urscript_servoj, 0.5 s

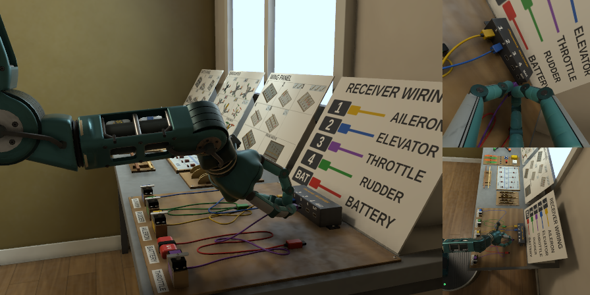R joints 7 5 89 39 -66 33, 585 5 49, 84 -8 -54, 19 -89 42, 3, tips 0 -15 151, -1 0 145, -12 7 152. Torso joints 711. Camera 176 -621 301, 40 90 -20, 91 -41 -1
servoj([0.1222, 0.0849, 1.5466, 0.6778, -1.1478, 0.5802])
rq_move(250)
set_thumb([0.000, -0.015, 0.151])
set_index([-0.001, 0.000, 0.145])
set_middle([-0.012, 0.007, 0.152])
set_torso([0.711])

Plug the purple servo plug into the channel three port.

servoj([-0.0050, 0.1664, 1.3668, 0.6806, -0.9978, 0.5908])
rq_move(255)
set_thumb([0.000, 0.001, 0.143])
set_index([-0.007, -0.004, 0.140])
set_middle([0.009, -0.007, 0.137])
